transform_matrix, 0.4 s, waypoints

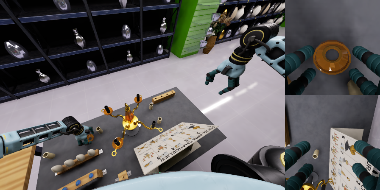R 399 -432 400, 0 0 -100, -94 -34 0, 58, tips 18 -37 131, 19 37 131, -19 37 131, -19 -37 131. L 392 321 31, -1 0 -100, 100 -7 -1, 51, tips 19 35 130, 19 -32 131, -19 -33 131, -19 33 131. Base. Head -10 50. Camera 129 -14 736, 63 -11 -77, -17 -98 0
right matrix: 0.339 -0.941 0.003 0.399 -0.941 -0.339 0.004 -0.432 -0.003 -0.005 -1.000 0.400; gripper: 0.058; thumb: 0.018 -0.037 0.131; index: 0.019 0.037 0.131; middle: -0.019 0.037 0.131; ring: -0.019 -0.037 0.131
left matrix: 0.073 0.997 -0.006 0.392 0.997 -0.073 0.004 0.321 0.004 -0.006 -1.000 0.031; gripper: 0.051; thumb: 0.019 0.035 0.130; index: 0.019 -0.032 0.131; middle: -0.019 -0.033 0.131; ring: -0.019 0.033 0.131
base: 0.000 0.000 0.000
head: -0.174 0.874

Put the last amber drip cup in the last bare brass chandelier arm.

right matrix: 0.339 -0.941 0.003 0.399 -0.941 -0.339 0.005 -0.432 -0.003 -0.005 -1.000 0.400; thumb: 0.019 -0.038 0.131; middle: -0.019 0.038 0.131; ring: -0.019 -0.038 0.131
left matrix: 0.073 0.997 -0.002 0.392 0.997 -0.073 -0.004 0.321 -0.004 -0.002 -1.000 0.019; gripper: 0.054; thumb: 0.019 0.035 0.131; index: 0.019 -0.035 0.131; middle: -0.019 -0.035 0.131; ring: -0.019 0.035 0.131
